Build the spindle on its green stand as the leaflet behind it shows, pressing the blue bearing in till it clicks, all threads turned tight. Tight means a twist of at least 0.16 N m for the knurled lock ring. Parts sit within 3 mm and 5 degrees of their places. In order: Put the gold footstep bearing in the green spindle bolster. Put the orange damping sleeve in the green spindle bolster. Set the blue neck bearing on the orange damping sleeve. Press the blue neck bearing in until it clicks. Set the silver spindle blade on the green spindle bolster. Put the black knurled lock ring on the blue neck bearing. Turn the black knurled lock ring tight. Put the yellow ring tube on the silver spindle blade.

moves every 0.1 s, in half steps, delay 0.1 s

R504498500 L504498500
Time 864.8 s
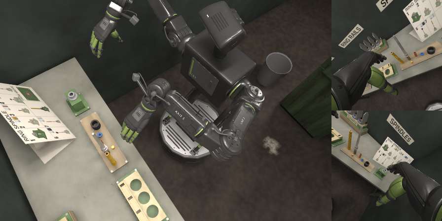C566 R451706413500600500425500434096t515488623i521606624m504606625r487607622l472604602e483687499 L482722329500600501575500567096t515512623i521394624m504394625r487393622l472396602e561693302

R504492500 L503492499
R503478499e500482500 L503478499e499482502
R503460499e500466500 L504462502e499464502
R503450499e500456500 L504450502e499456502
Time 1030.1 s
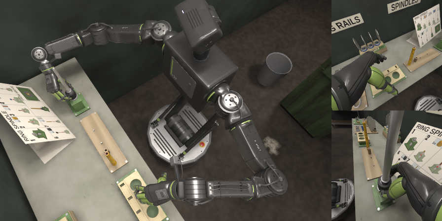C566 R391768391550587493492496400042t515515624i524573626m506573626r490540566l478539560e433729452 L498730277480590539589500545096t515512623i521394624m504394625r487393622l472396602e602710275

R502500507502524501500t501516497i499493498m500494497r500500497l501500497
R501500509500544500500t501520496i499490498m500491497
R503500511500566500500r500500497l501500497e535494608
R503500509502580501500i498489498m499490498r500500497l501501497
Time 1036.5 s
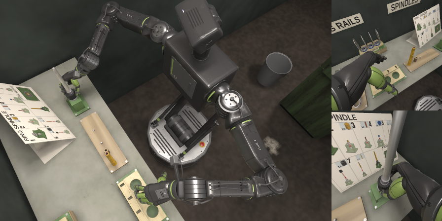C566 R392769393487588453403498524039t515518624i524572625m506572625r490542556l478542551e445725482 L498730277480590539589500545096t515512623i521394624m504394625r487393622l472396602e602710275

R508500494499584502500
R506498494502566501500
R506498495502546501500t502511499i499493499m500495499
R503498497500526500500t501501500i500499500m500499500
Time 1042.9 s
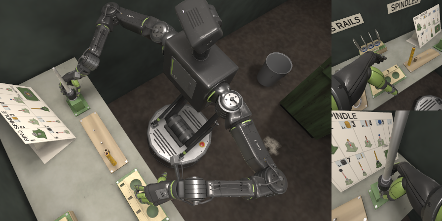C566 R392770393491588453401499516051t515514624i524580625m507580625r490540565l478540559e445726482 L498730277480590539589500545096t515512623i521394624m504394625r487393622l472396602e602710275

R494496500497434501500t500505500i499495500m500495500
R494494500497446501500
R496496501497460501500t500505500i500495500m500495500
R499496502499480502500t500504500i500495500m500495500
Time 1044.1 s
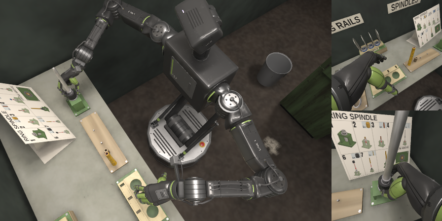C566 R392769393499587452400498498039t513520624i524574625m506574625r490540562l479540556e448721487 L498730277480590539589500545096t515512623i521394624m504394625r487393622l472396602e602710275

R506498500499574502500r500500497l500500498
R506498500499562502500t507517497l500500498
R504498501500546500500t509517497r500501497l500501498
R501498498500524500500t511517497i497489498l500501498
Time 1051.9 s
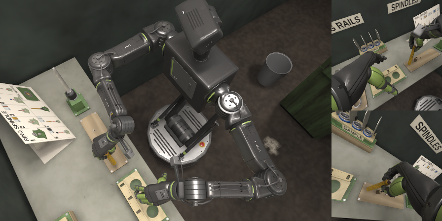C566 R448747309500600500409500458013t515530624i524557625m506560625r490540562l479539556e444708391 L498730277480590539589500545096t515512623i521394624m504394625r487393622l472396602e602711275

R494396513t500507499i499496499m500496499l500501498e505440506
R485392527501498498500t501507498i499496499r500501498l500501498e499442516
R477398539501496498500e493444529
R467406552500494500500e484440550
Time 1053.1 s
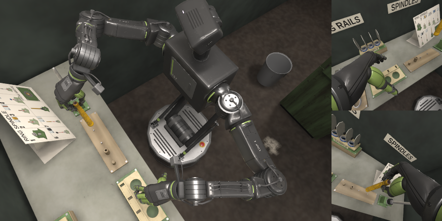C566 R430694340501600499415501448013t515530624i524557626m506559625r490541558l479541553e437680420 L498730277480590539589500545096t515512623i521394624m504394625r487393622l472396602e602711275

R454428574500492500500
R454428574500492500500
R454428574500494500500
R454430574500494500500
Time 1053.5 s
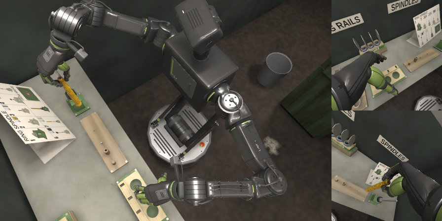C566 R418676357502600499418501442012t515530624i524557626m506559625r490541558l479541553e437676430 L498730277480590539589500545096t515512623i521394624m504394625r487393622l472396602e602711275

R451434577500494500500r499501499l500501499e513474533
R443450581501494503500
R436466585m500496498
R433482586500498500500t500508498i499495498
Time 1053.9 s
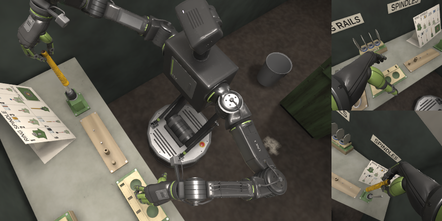C566 R409665372502600499421501439012t515530624i524557626m506559625r490542557l478542552e439671437 L499730277480590539589500545096t515512623i521394624m504394625r487393622l472396602e602711275

R434494584i499496498r500501499
R446502567
R464502549i499496499
R483502528
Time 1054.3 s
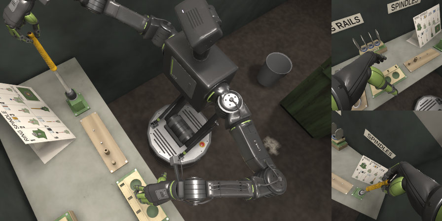C566 R394663390502600498422501438012t515530624i524556625m506559625r490543557l478542552e439672444 L498730277480590539589500545096t515512623i521394624m504394625r487393622l472396602e602711275

Rt500507498i499496499
hold
hold
R502498501
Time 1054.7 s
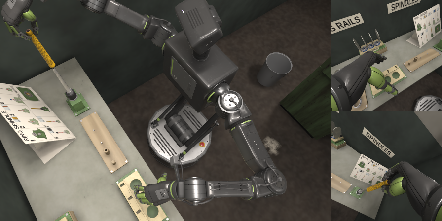C566 R392663392502600498422500438012t515530624i524556625m506559625r490543557l478542552e439673445 L498730277480590539589500545096t515512623i521394624m504394625r487393622l472396602e602711275

hold
hold
hold
hold
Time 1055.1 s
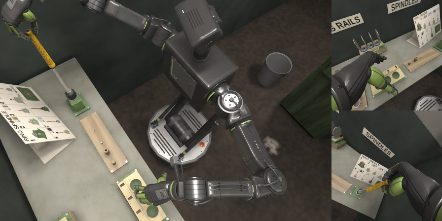C566 R392663392502600499422500438012t515530624i524556625m506559625r490543557l478542552e439673445 L498730277480590539589500545096t515512623i521394624m504394625r487393622l472396602e602711275

hold
hold
R502508501499500502500
R504518499
R504526499499500502500e493520521
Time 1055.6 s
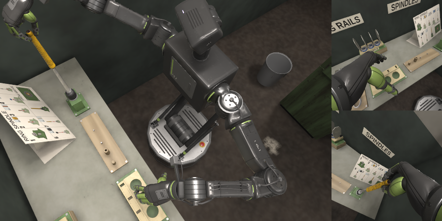C566 R392665392501600499421500438012t515530624i524556625m506559625r490543557l478542552e439673446 L498730277480590539589500545096t515512623i521394624m504394625r487393622l472396602e602711275

R504532501e492522525
R501548503e489534528
R501562503498500499500
R501582503
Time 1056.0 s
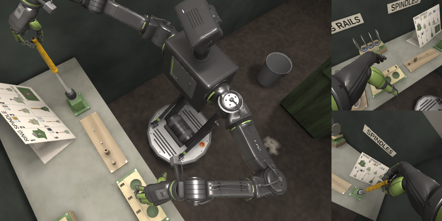C566 R393672392500600499421499438012t515530624i524556625m506559625r490543557l478542552e437679451 L498730277480590539589500545096t515512623i521394624m504394625r487393622l472396602e602710275

R502596501
R502604501
R502602501
R502592501e505542539
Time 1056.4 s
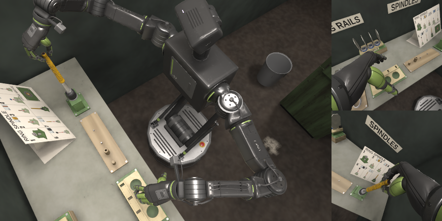C566 R393696391500600498421499439012t515530624i524556625m506559625r490543557l478542552e435692461 L498730277480590539589500545096t515512623i521394624m504394625r487393622l472396602e602710275

R502578501e507528532
R502556501
R502534501
R502522501t501507499r500500501
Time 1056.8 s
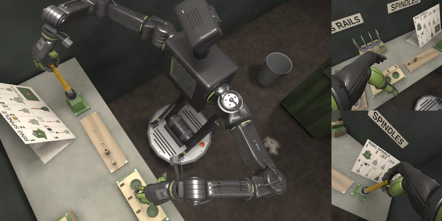C566 R393710391500600498421499439012t515530624i524556625m506559625r490543557l478542552e436700468 L498730277480590539589500545096t515512623i521394624m504394625r487393622l472396602e602711275

R502520501
R501512503
hold
Rt501509498
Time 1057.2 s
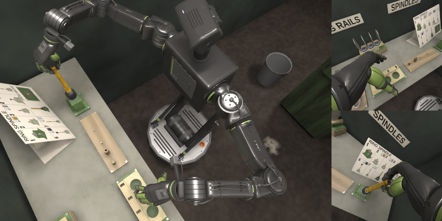C566 R393714391500600498421499439012t515530625i524556625m506559625r490543558l478542552e436701469 L498730277480590539589500545096t515512623i521394624m504394625r487393622l472396602e602711275

Rr500500499
Rt501510497i499495498m499495498l500500499
hold
Rr500500499
R501498503
R501496503
R501496503
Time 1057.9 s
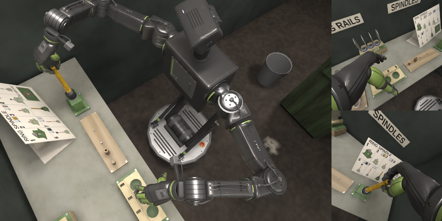C566 R393714391500600498421499439012t515531624i524556625m506559625r490543556l478542551e436701469 L498730277480590539589500545096t515512623i521394624m504394625r487393622l472396602e602711275

R501496504t501507498i500497499m500497499
R500496506498500499500
R500496506r500500501l501500501
Rt500507499i499497499
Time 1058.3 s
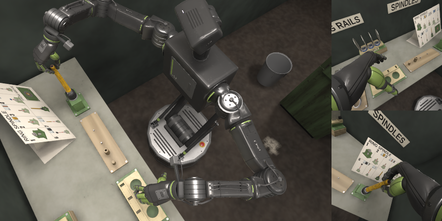C566 R392714391500600498421499439012t515531624i524556625m506559625r490543556l478542551e436701469 L498730277480590539589500545096t515512623i521394624m504394625r487393622l472396602e602711275

hold
R501500503
R501504503
R503502499
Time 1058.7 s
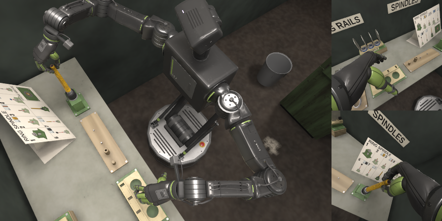C566 R392714392501600497421499439012t515531625i524556625m506559625r490543557l479542552e437702470 L498730277480590539589500545096t515512623i521394624m504394625r487393622l472396602e602711275

R503502497502500501500
R504502495t500508498i499496499m500496498
R504502495502500501500t500507498i499497499m500497499
Rt500502500i500499500m500499500
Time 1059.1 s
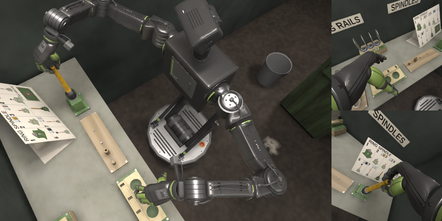C566 R393714391500600498421499439012t515531625i524556625m506559625r490543557l479542552e436702469 L498730277480590539589500545096t515512623i521394624m504394625r487393622l472396602e602711275

R502504501t500499500i500501500m500501500
Rt500497500i500503500m500503500
Rt500495500i500505500m500505500
Rt500490500i500514500m500512500r500500502l500500502
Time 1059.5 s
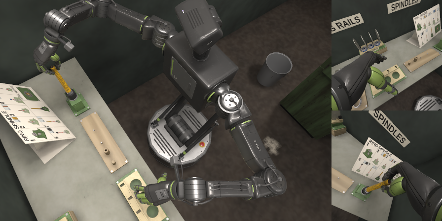C566 R393715391500600499421499439015t515529625i524558625m506561625r490543557l479542552e436702469 L498730277480590539589500545096t515512623i521394624m504394625r487393622l472396602e602711275

R502492501t500494500m500509500r500497504l500500503
R504468501r500497504l500499504
R505442504t500501500m501501500r500498504
R508434513r500499503l501498504
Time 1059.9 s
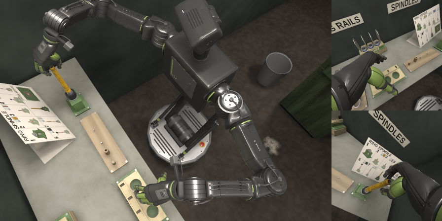C566 R393713391500600499421499439034t515522625i524571625m506571625r490540561l478541555e436701468 L498730277480590539589500545096t515512623i521394624m504394625r487393622l472396602e602711275

R513442527r500500502
R521458553r500500502l500499503
R531474575
R535482589r500501501
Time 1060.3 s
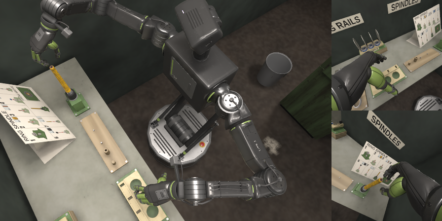C566 R395701397500600499421499438034t515522625i524572625m507571625r490539564l479539559e437697469 L498730277480590539589500545096t515512623i521394624m504394625r487393622l472396602e602711275

R536484591r500501501
R531486575
R523490553
R513494527
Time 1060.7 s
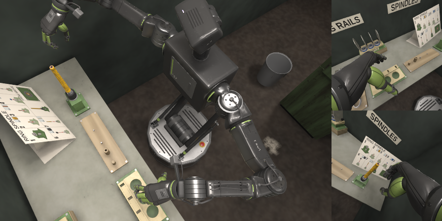C566 R402698413500600498421499439034t515522625i524572625m507571625r490540566l478539560e444700482 L498730277480590539589500545096t515512623i521394624m504394625r487393622l472396602e602711275

hold
hold
hold
hold
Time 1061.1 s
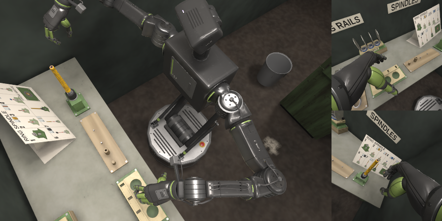C566 R404697418500600498421499438034t515522625i524572625m507571625r490540566l478539560e445700484 L498730277480590539589500545096t515512623i521394624m504394625r487393622l472396602e601711275

hold
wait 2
R504498499
hold
hold
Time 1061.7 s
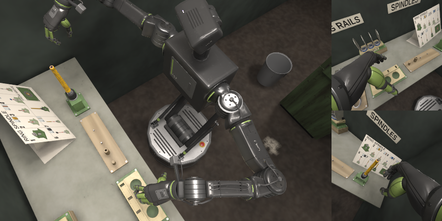C566 R405697418500600499421499438034t515522625i524572625m507571625r490540566l478539560e445700484 L498730277480590539589500545096t515512623i521394624m504394625r487393622l472396602e602711275

hold
hold
hold
hold
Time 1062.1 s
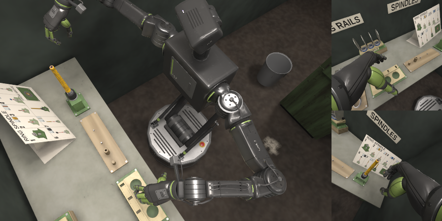C566 R405697418500600499421499438034t515522625i524572625m507571625r490540566l478539560e445700484 L498730277480590539589500545096t515512623i521394624m504394625r487393622l472396602e601711275

hold
hold
hold
hold
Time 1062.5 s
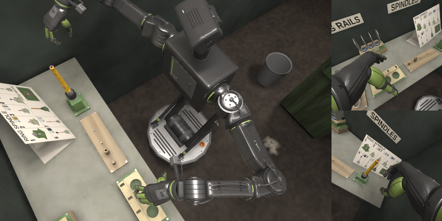C566 R405697418500600499421499438034t515522625i524572625m507571625r490540566l478539560e445700484 L498730277480590539589500545096t515512623i521394624m504394625r487393622l472396602e601711275

done
